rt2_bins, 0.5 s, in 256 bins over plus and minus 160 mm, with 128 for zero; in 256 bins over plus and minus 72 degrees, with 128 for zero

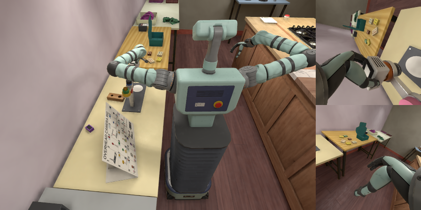R 413 -294 1166, -5 40 -91, 99 13 0, 71, tips 13 -3 105, 17 81 105, 3 81 105. L 523 447 1033, 5 48 -87, -99 11 1, 52, tips 12 -8 104, 17 -72 105, 3 -73 106. Base. Camera -711 260 1762, 71 0 -70, -1 -100 -1

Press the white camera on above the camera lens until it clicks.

0 127 128 128 128 128 128 28 128 128 128 128 128 128 128 128 128 127 128 134 128 128 128 139 127 128 128 128 128 128 128 127 127 128 128 128
